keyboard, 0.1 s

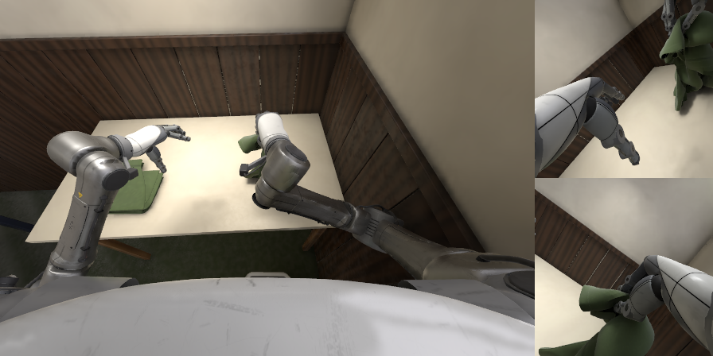R -16 419 425, -12 83 55, -14 -56 82, 7, tips 15 31 135, 26 52 135, 7 54 137, -12 52 132. L -291 465 388, 14 96 26, -42 29 -86, 104, tips 9 10 133, 25 -112 135, 6 -113 135, -11 -113 131. Base. Camera 763, 0 84 54, 100 0 0

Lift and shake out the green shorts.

R> x7
